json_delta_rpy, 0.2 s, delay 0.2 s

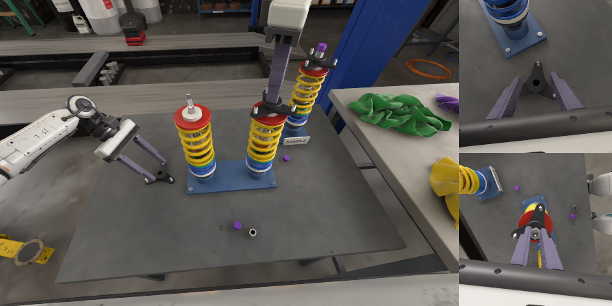R 481 -120 1053, 0 0 -100, -91 40 0, 18. L 496 219 766, -19 -54 -82, -94 33 0, 61. Base. Head -3 52. Camera 145 -5 1284, 61 -4 -79, -6 -100 0

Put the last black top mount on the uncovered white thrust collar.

{"right": {"rotation": {"roll": 0.0, "pitch": 0.0, "yaw": 20.5}, "grip": 0.24}, "left": {"position": {"x": -0.1, "y": -1.2, "z": -1.6}}}
